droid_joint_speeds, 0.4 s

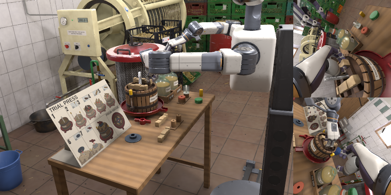R joints 91 74 -81 131 -116 52 -153, 508 -214 1088, 34 0 -94, 76 59 28, 32, tips 15 23 125, 24 70 125, 7 70 125, -10 40 66, -22 39 59. L joints 93 20 -100 84 106 -37 -51, 600 -72 982, 38 -11 -92, 17 98 -5, 19, tips 14 -31 124, 24 -65 125, 7 -65 125, -10 -43 56, -22 -41 51. Torso joints 699. Base. Camera 25 1417 1530, 35 -86 -38, -93 -35 -7

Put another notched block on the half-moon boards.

[0.00, 0.00, 0.00, 0.00, 0.00, 0.00, 0.00, 0.66, 0.000, 0.000, 0.000, 0.000, 0.000, 0.000, 0.000, 0.000, 0.000, 0.000, 0.000, 0.000, 0.000, 0.000, 0.000, -0.02, 0.01, -0.02, 0.03, -0.06, 0.06, 0.05, 0.95, 0.000, 0.000, 0.000, 0.000, 0.000, 0.000, 0.000, 0.000, 0.000, 0.000, 0.000, 0.000, 0.000, 0.000, 0.000, 0.000, 0.000, 0.000, 0.000]
